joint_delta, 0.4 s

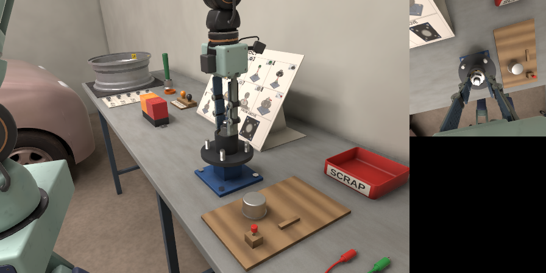R joints -51 24 -35 103 16 58 171, 463 184 154, 0 0 -100, 31 -95 0, 39. Torso joints 351. Camera 301 -425 415, 16 89 -42, 98 -20 -6

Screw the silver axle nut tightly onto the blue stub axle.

R553486571501462492201500
